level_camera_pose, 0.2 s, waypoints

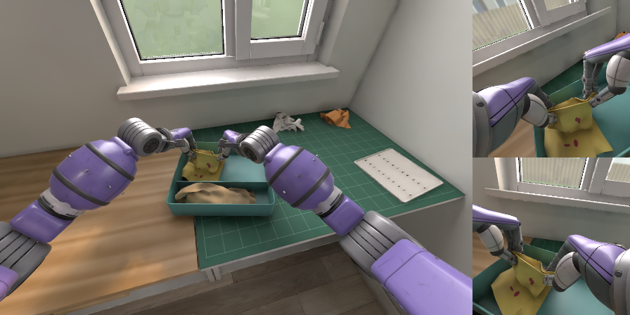R -56 425 442, -48 87 10, -6 -14 99, 0, tips 16 32 124, 18 46 124, 5 46 125, -12 47 121. L -145 424 446, 25 96 12, -8 15 -99, 0, tips 14 -40 124, 22 -51 126, 3 -48 126, -12 -47 122. Base. Head 2 45. Camera 515, 0 71 71, 100 0 0
R486606360452587510494486599000t500500500i500500500m500500500r500500500 L464606361525596512492515401000t500500500i500500500m500500500r500500500 B500500500 E500500

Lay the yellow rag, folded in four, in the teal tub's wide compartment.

R486607360452587510494486599000t501516495i502490496m500496498 L464607361525596512492514401000t505466482i496522489m502511494 E499500
